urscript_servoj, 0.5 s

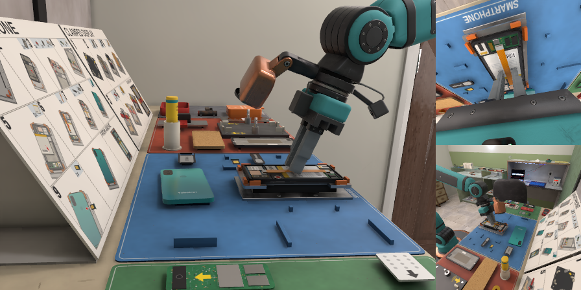R joints -11 -14 120 -5 54 13, 566 86 47, 35 0 -94, -1 100 0, 17. Camera 751 679 240, -9 -96 -26, -100 8 3
servoj([-0.1968, -0.2530, 2.1022, -0.0824, 0.9440, 0.2279])
rq_move(216)

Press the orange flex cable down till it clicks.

servoj([-0.1949, -0.2511, 2.0929, -0.0811, 0.9519, 0.2248])
